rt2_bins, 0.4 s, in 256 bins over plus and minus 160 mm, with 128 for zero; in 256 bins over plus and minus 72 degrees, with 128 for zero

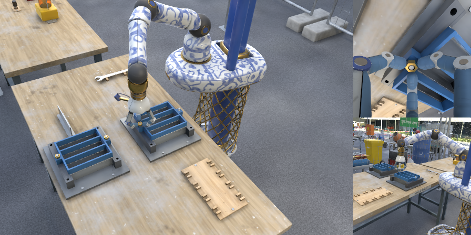R 471 365 84, -1 0 -100, -94 -35 1, 21, tips 0 -19 133, 16 9 132, -16 10 133. Base. Camera 737 1309 1031, -30 -67 -68, -93 37 5

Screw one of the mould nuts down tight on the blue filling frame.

0 128 128 128 128 128 128 231 128 132 128 125 126 129 131 125 128 128 128 128
